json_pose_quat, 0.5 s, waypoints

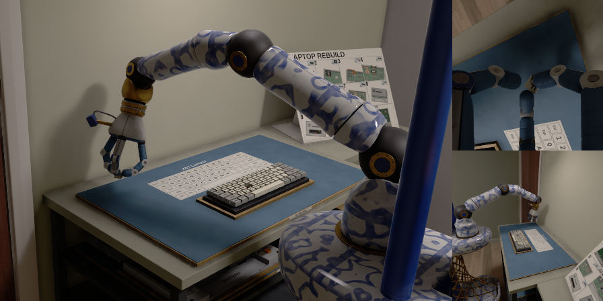R 646 180 68, -8 35 -93, 56 -76 -33, 17, tips 0 -17 131, 15 8 132, -14 7 132. Base. Camera -382 976 635, 61 -71 -36, -74 -67 6
{"arm": {"position": [0.646, 0.180, 0.068], "rotation": [0.183, -0.938, -0.294, -0.015], "gripper": 0.017, "thumb": [0.000, -0.017, 0.131], "index": [0.015, 0.008, 0.132], "middle": [-0.014, 0.007, 0.132]}, "base": [0.000, 0.000, 0.000]}

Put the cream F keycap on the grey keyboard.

{"arm": {"position": [0.518, 0.041, 0.068], "rotation": [0.157, -0.821, -0.545, 0.070], "gripper": 0.015, "index": [0.013, 0.008, 0.131], "middle": [-0.012, 0.007, 0.131]}}
